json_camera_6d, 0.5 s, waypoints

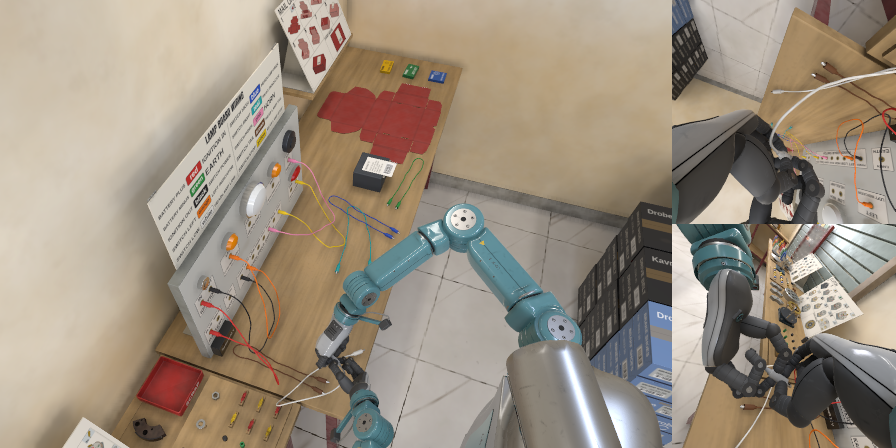R -11 338 1218, 0 64 77, -75 51 -42, 0, tips 18 35 106, 19 56 107, 7 45 63. L -4 333 1209, -65 -63 42, -50 -6 -86, 0, tips 17 -36 106, 18 -57 109, 6 -44 66. Base. Camera 1329, 0 -64 -77
{"right": {"position": [-0.011, 0.338, 1.218], "rotation": [0.660, 0.578, -0.479, -0.751, 0.506, -0.425], "gripper": 0.000, "thumb": [0.018, 0.035, 0.106], "index": [0.019, 0.056, 0.107], "middle": [0.007, 0.045, 0.063]}, "left": {"position": [-0.004, 0.333, 1.209], "rotation": [-0.573, 0.773, 0.273, -0.499, -0.064, -0.864], "gripper": 0.000, "thumb": [0.017, -0.036, 0.106], "index": [0.018, -0.057, 0.109], "middle": [0.006, -0.044, 0.066]}, "base": [0.000, 0.000, 0.000]}

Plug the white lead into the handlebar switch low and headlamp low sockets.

{"right": {"position": [-0.010, 0.337, 1.219], "rotation": [0.661, 0.578, -0.480, -0.751, 0.505, -0.426], "gripper": 0.003, "thumb": [0.018, 0.033, 0.106], "index": [0.019, 0.059, 0.107], "middle": [0.007, 0.045, 0.063]}, "left": {"position": [-0.004, 0.333, 1.208], "rotation": [-0.572, 0.773, 0.273, -0.499, -0.063, -0.864], "gripper": 0.000, "thumb": [0.020, -0.053, 0.096], "index": [0.023, -0.037, 0.095], "middle": [0.006, -0.045, 0.063]}, "base": [0.000, 0.000, 0.000]}
